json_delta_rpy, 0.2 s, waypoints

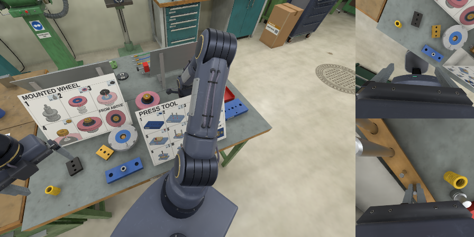R 328 -514 43, 0 0 -100, 54 -84 0, 9. L 370 76 320, 0 0 -100, 0 -100 0, 110. Base. Head -52 55. Camera 17 -59 739, 36 -45 -82, -78 -62 0

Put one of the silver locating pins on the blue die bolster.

{"right": {"position": {"x": 0.2, "y": 0.2, "z": 15.3}, "grip": 0.00}, "left": {"position": {"x": 0.0, "y": 0.1, "z": 0.0}, "rotation": {"roll": -0.1, "pitch": 0.0, "yaw": 0.0}}}
